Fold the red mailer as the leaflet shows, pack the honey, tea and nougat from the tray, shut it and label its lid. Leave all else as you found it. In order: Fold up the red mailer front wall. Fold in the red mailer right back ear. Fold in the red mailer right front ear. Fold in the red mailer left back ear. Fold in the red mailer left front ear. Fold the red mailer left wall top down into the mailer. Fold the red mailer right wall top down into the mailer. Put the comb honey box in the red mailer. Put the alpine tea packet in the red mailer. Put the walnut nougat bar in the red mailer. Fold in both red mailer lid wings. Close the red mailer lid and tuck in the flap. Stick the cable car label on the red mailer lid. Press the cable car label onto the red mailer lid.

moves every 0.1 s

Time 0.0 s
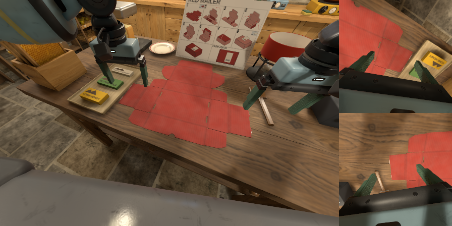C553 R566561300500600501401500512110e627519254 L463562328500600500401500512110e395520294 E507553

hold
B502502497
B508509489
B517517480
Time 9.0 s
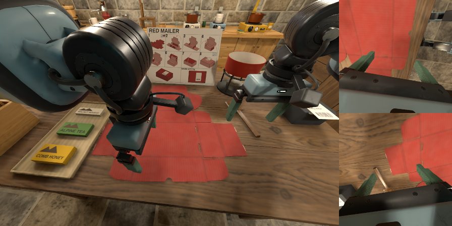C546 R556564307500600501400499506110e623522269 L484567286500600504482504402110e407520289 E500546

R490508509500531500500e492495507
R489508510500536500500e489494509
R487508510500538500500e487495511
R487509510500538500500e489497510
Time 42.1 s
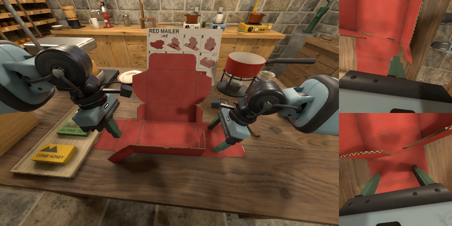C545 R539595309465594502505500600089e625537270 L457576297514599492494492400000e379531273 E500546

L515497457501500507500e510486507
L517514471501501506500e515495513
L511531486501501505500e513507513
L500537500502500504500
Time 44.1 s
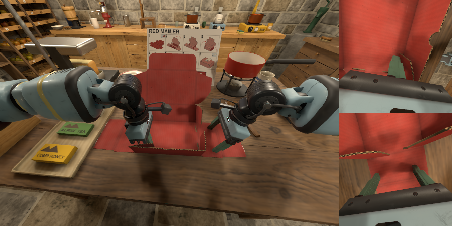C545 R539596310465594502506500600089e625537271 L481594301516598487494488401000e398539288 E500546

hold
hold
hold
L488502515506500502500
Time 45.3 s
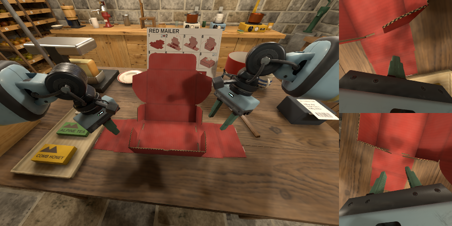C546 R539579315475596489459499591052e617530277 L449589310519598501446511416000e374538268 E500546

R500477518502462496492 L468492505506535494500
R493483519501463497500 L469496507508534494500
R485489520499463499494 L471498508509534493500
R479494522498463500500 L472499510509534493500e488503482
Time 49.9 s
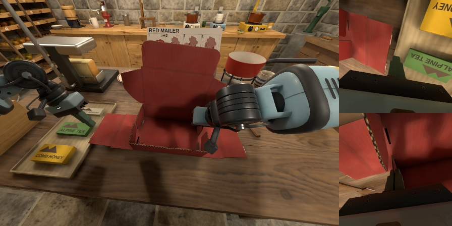C546 R527585319491587549401487505002e609530283 L424587317535594497406535505000e364542255 E500546

R503506498501500508500 L507503499
R502506498500500505500 L510502499500500499500
L513500499500500498500
R500506499 L512497499500500497500
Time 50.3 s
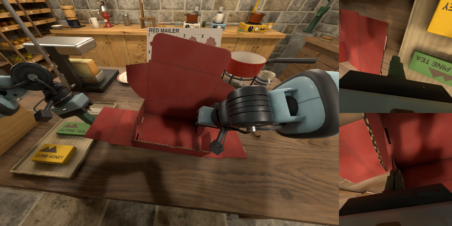C546 R528585318484585549402479505002e614532280 L428588317535593497407536505000e365543256 E500546

R499506499500500499500 L511494500500500496500
R498506499500500496500 L510492500500500496500
R497506499499500492500 L509492499
R497506500499500490500 L510491499
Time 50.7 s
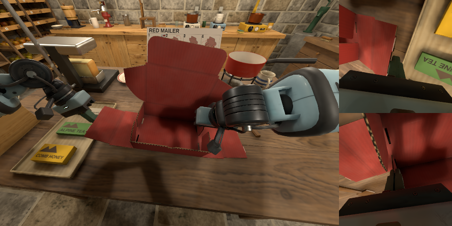C546 R528585318488586549402483505002e610530283 L432585317540592498409540505000e365543257 E500546

R497507500499500490500 L511489500e504492506
R497507500500500490500 L515483500500500502500
R498507500501500491500 L519478499500500505510
R499507499500499494500 L523476499501500508508
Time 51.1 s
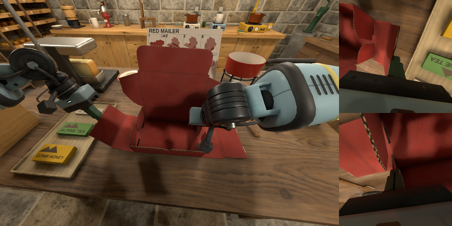C546 R526585319499588548400496506002e603528287 L438579317538592497408538505000e369539262 E500546

L524475499501500510519
L523478499501500510500
R500508498500500498500 L523481499501500510527
L521486500501500509500
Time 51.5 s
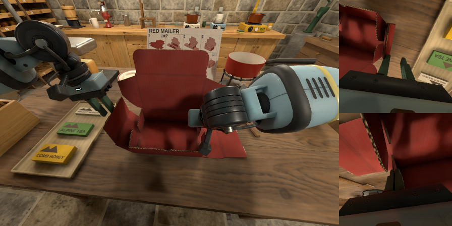C545 R526586319502586551400499506002e602528287 L449568316522597499403522506036e377532272 E500546

L519491500500500508524
L518494500500500508500e521486515
L519496499501500509521e523486515
L522499499501500510500e528487517
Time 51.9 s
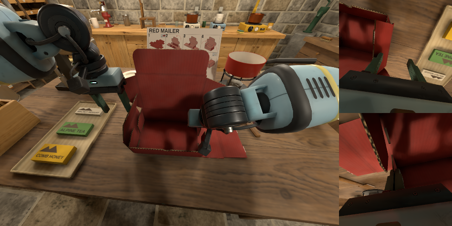C545 R526585319502586551400499506002e602527287 L457564316509600499401509506074e387525279 E500546

L525503499501500509500e530489517
L527511499500500506500
R501506500496500499522 L526520498500500502496
R503504502494500499500 L520525498
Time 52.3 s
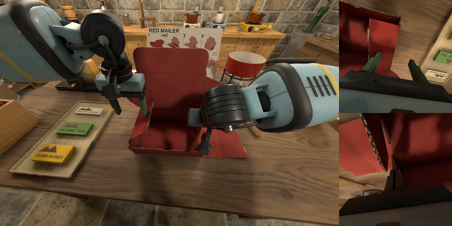C545 R526586318502587549400500506009e602527287 L468568315500600500400500505071e398523286 E500546

R503497504493500500519 L512524499
R502481500491500501500e501487496 L505515499
R500469496490501501503
R499467494490505502500
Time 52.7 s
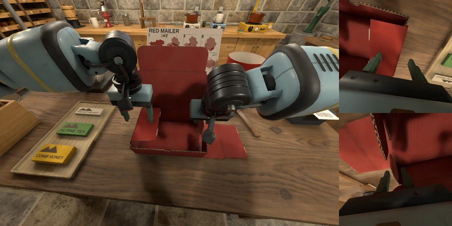C546 R527579318502592538400500506031e603524286 L472575315500600500400500505071e400527287 E500546

R500473493490511504503
R501484495492518506500
R501494497494524507503
R501500497495528507500
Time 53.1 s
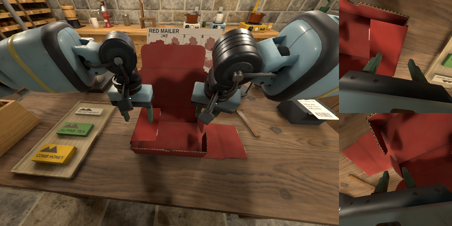C546 R527572316502597526405494531037e602521285 L472575315501600500400501505072e400527287 E500546

R501501497495528507500e499499500
R500501496495528507500
R500500496495528508505
R501500497495528508500
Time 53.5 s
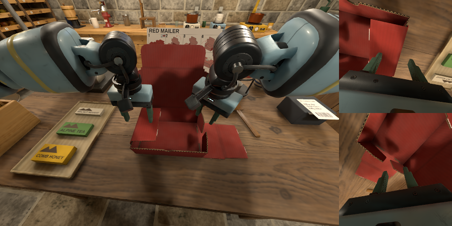C546 R527572314501598518424489564042e603521285 L472575315501600500400501505072e400527287 E500546

R501501497495528507503
R500501497495527507500e505500497
R500500497496527508500
R500500497496528508500
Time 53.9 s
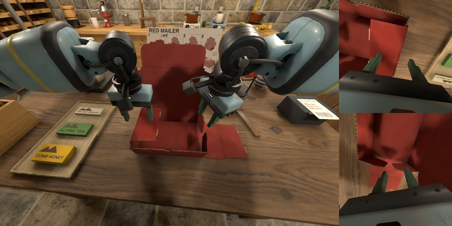C546 R527572313494599510464488592045e605522284 L472575315501600500400501505072e400527287 E500546

R499500497495527507505
R499500498495525507500
R500500499496522506500
R500501499498513503500
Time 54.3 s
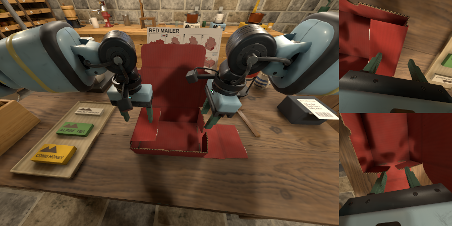C546 R527572312487599507502494600050e608523283 L472575315501600500400501506072e400527287 E500546

hold
hold
hold
R502508498
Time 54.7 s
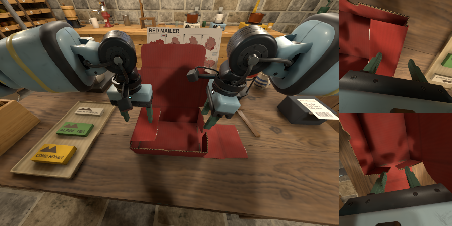C546 R527572312487599507506494600050e608523283 L472575315501600500400501506072e400527287 E500546

R503515496e505505498
R502515496e505504498
R501511499e503503499
R500508500
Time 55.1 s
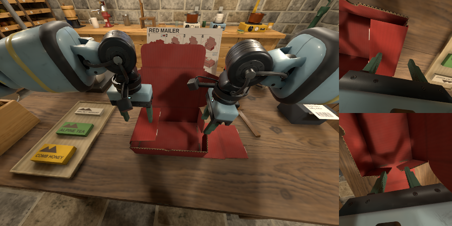C546 R528577311487599507505494600049e609525282 L472575315501600500400501506072e400527287 E500546

R500507499499499500492
R500507499500499500500
R500508499501500500488
R500508499
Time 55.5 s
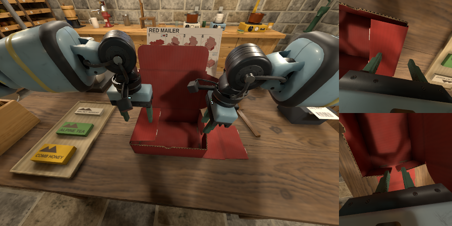C546 R528579311486599508505492600032e610526282 L472575315501600500400501506072e400527287 E500546

R500507499500500500493
R500508499501499499500
R500508499501499499494 L501502500499500500492
R500509499501500500500 L504508494495500501500
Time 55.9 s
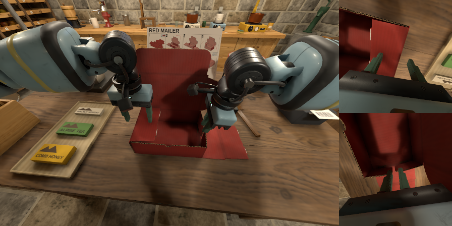C546 R528580311487599510504490599018e610526282 L472575315501600499400501505068e400527287 E500546

R500508499501500500500 L507516488490500501485
R501508499 L505521485486500501500
L500522485484500502491
L497521484483501502500
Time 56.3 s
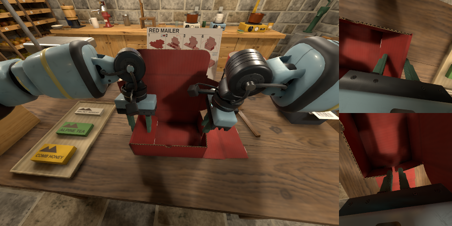C545 R528580311486598512505488599017e610527282 L474583308499598478400500505044e404532290 E500546

L496521483483501501494
L496520485485500501500
L496518488487500502500e504511502
L497512493492500501500
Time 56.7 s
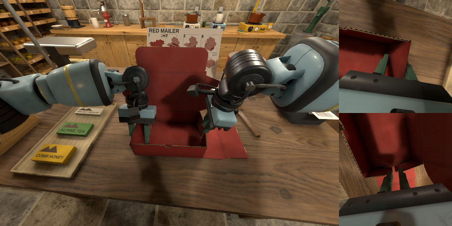C545 R528581311486598512505488599017e610527282 L472592302498591458400500506038e405539291 E500546

L498505498497500500488
L497501501
L496500501500500501490
L495499501500500501490
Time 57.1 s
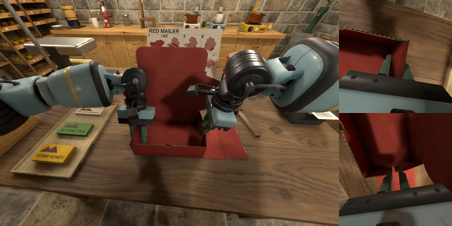C545 R528581311486598512505488599018e610527282 L471592302499590457400501505024e404540291 E500546

L495499501500500501490
L496499501500500502490
L497500501501501502491
R500508499 L498500501501501502493
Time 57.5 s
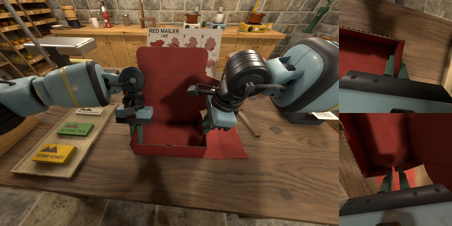C545 R528581311486598512505488599018e610527282 L470592302499590457400501505009e403540290 E500546

L500500501500501501495
L500500501500501501495
hold
L500501500500501501509
L500505500
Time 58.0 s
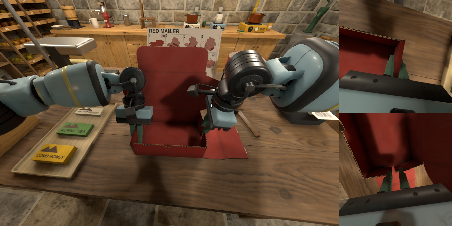C545 R528581311486598512505488599018e610527282 L469592303498590457400500505009e403540290 E500546

L500510500
L500514500
L500516500
L500519499
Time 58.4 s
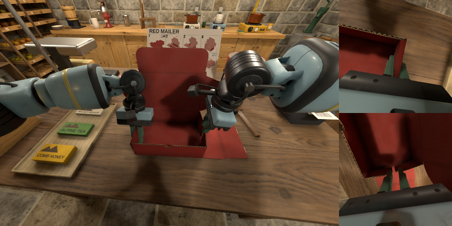C545 R528581311486598513505488599018e610527282 L470594304498592461400500505010e403541290 E500546

L500521498
L500520497
hold
hold
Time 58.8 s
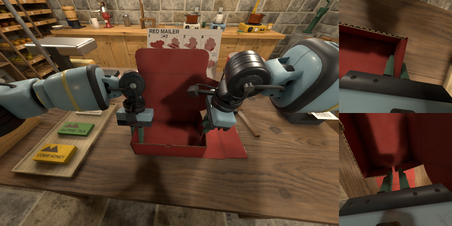C545 R528581311486598513505488599017e610527283 L470595304498593464400500505009e402541290 E500546

R500501500 L500517495491500501510
R500494500 L500516495491500501507
R501484500499496500500 L500511495
R504477501501492499500 L499504495491501501495
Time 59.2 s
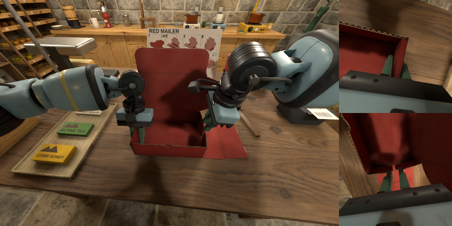C545 R529576310486598511500489599019e610526282 L470594304499593464400501505015e402541290 E500546

R508484501502483498500 L499499495
R512495501504475498497 L499496496493501501485
R514500500505471498500 L500496497
R514500499505470498500e514503489
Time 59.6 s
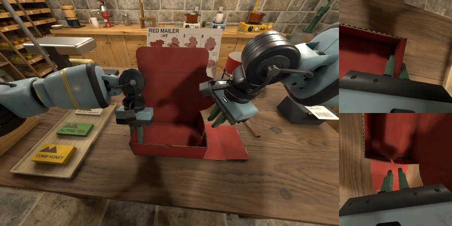C546 R534573310485598513464483592016e615526278 L469593302498591459400501505009e402541290 E500546

R514500499504470498500 Le502498501
R514500500504471498500
R514501500505471498500 L500500500
R514502499505470498496
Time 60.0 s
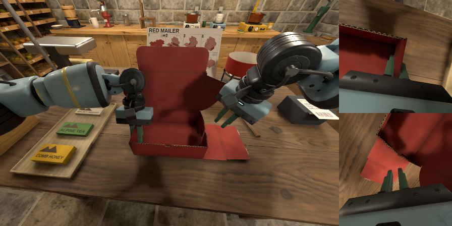C546 R539573310483598513431479570016e620528274 L469592302498591458400501506009e403540290 E500546

R514501499505470498500
R514500499505470498500
R514501499505470497500e509503490
R516502499504471498497e512504487
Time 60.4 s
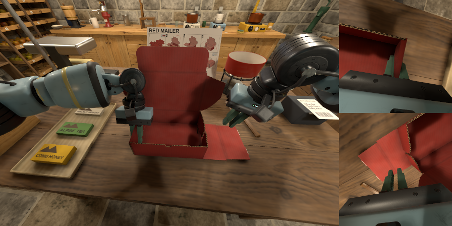C546 R546573310481597512406478525007e625530269 L469592302498591458400501506009e403540290 E500546

R524507498502476502500e519510478
R533514496500483505500e525515469
R539519495498490507500
R541521495496496509493
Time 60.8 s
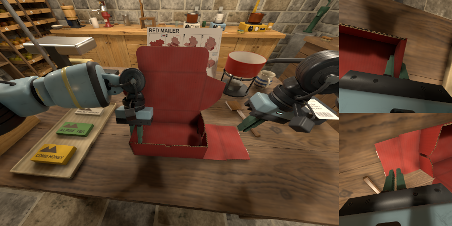C546 R561580308471595506405470504000e635536257 L469592302498591458400501506009e403540290 E500546

R537520495496499509500
R531517496497500507500
R518510497498500504500
hold
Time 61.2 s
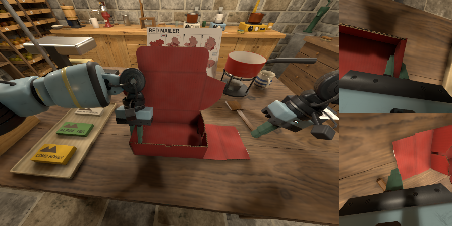C546 R572585307462593502408462505000e641541245 L469592302498591458400501506009e403540290 E500546

hold
hold
R500502500500500499500 L499500500499500497500
R500504500500500498500 L499500500499500494500
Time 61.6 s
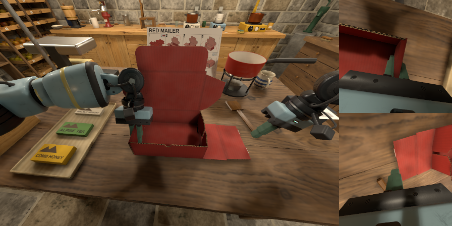C546 R572586307463593502407463505000e641541245 L469592302501591458400504506009e402540289 E500546

R498504500500500497500 L499500500499500491500
R497504500500500497500 L498500500499500489500
R496504500 L498500500499500490500
R493503500 L499500500499499492500
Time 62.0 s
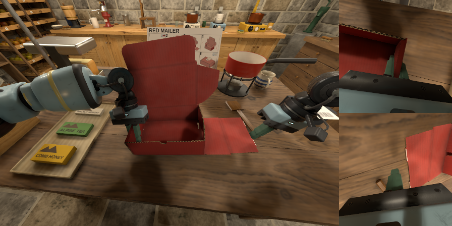C546 R571588307466594502406466505000e640541246 L469592302514589457402518506009e396543287 E500546

R490501501500500501500 L500500500499499495500
R488500501500500502500 L500501500500500498500
R488498501500500503500 L500501500
R489495501500500504500 L500500500500500501500
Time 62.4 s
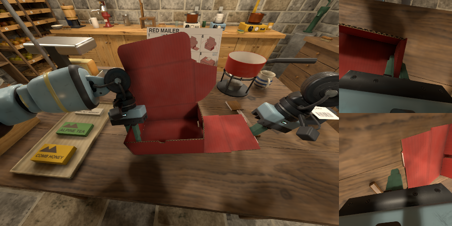C546 R566587307463593502407463505000e639541249 L469592302516589457402521505009e394544285 E500546

R490492501500500504500 L500500499499500504500
R491491500500500503500 L501500499500500507500
R490490500 L502501500500500509500
R489488501500500500500e497493507 L503501500500500509500
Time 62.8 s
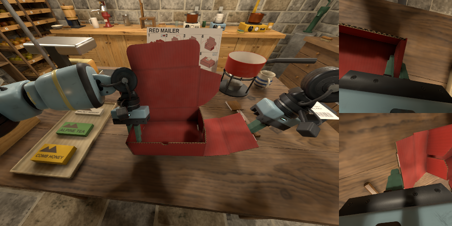C546 R562583308460591502409460505000e638541250 L469592302506590457401509506009e398543288 E500546

R485483502500500497500e491489517 L502501500501500509500
R480478502500500494510e487485524 L501501500500500508500
R476476501499500491508e483484529 L500501500500500505500
R475475502499500490520
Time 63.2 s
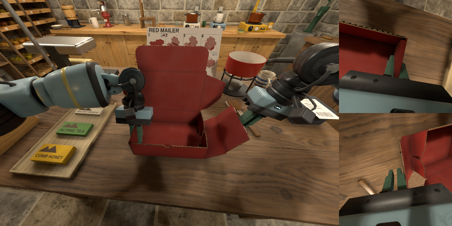C546 R554574308467594502406467505010e633534259 L469592302498591458400501506009e402540290 E500546

R476478503499500489500
R477482502500500489534
R479486502500500490500
R481491502499499491525
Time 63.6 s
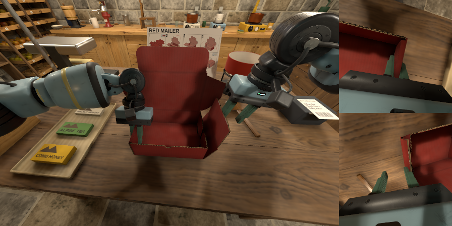C546 R543566309484599501401484506052e622527272 L469592302498591458400501505009e403541290 E500546

R481494502499500491500
R479496502500500491517e471484520
R476501502500500491500e469486520
R473508502499500492500e466492521
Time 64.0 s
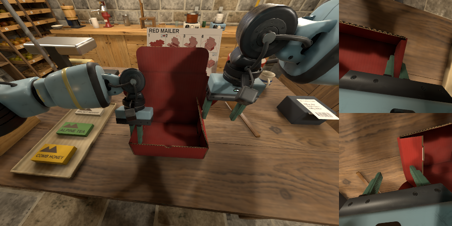C546 R533566309498600500400498506076e609521281 L469592303498591458400501505009e403541290 E500546

R473517502e473499517
R477524502500500499491e482508513
R484526500497500500500e487514511
R490526496493500501484e492515508
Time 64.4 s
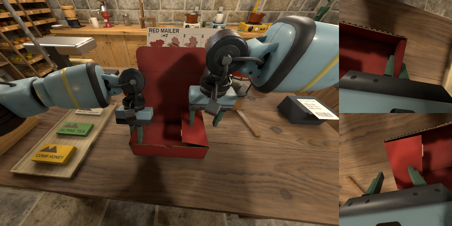C546 R525574309500600498400501506067e599523288 L469592302498591459400501505009e402541290 E500546

R494526492489500501500
R497526487485500501490
R500524483483500501500
R502523480482500501494
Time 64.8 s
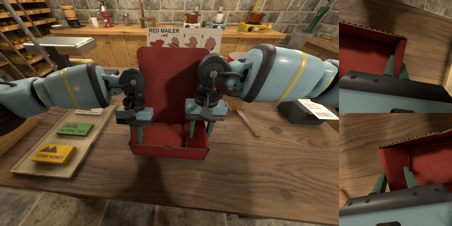C546 R523585303498597475400500506039e597531290 L469592302498591459400501506009e403541290 E500546

R503522482482500501500
R502520485485499501500
R502512492491500501500
R502504497497500500488 L500500500
